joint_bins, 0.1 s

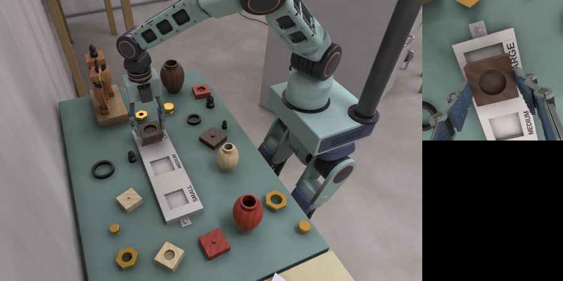R joints -21 41 -50 101 37 57 47, 509 -126 982, 0 1 -100, -100 1 0, 65. Torso joints 401. Base. Camera 633 652 1673, -28 -65 -70, -92 40 0

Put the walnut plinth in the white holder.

130 130 130 128 130 126 127 97 128 128 128 128
